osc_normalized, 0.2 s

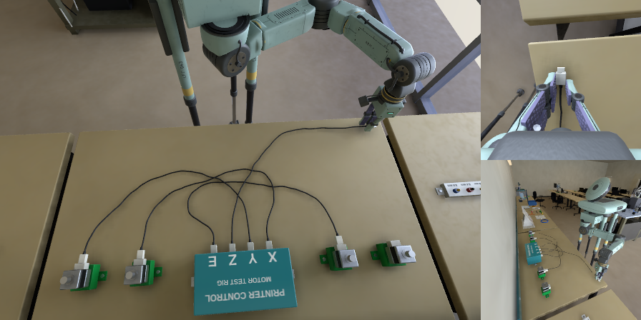R 515 426 33, 4 4 -100, 94 -33 2, 16. Base. Camera 791 -156 711, -39 15 -91, 32 95 1

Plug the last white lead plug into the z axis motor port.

[0.095, -0.037, 0.121, 0.116, -0.055, -0.176, 1.00, 0.000, 0.000, 0.000]
